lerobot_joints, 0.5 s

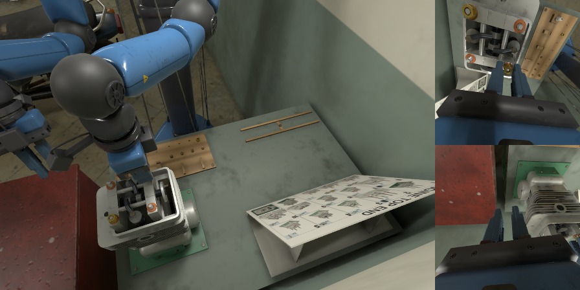R joints 12 6 113 14 -98 -31, 527 -258 275, 39 16 -91, -39 92 0, 20. L joints -28 39 72 0 -111 131, 583 -45 307, 0 1 -100, -97 -23 0, 19. Torso joints 817. Base. Camera 803 72 714, -54 9 -84, 15 99 1
{"right_j1.pos": 12.2, "right_j2.pos": 5.8, "right_j3.pos": 113.3, "right_j4.pos": 14.1, "right_j5.pos": -98.2, "right_j6.pos": -30.7, "right_grip.pos": 21, "left_j1.pos": -27.6, "left_j2.pos": 38.8, "left_j3.pos": 71.9, "left_j4.pos": -0.4, "left_j5.pos": -110.6, "left_j6.pos": 130.8, "left_grip.pos": 21, "t1.pos": 816.6, "forward.pos": 0.0, "left.pos": 0.0, "turn_left.pos": 0.0}

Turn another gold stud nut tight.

{"right_j1.pos": 12.2, "right_j2.pos": 5.8, "right_j3.pos": 113.2, "right_j4.pos": 14.1, "right_j5.pos": -98.1, "right_j6.pos": -30.7, "right_grip.pos": 21, "left_j1.pos": -27.6, "left_j2.pos": 38.7, "left_j3.pos": 71.9, "left_j4.pos": -0.5, "left_j5.pos": -110.5, "left_j6.pos": 130.7, "left_grip.pos": 9, "t1.pos": 816.6, "forward.pos": 0.0, "left.pos": -0.1, "turn_left.pos": 0.0}
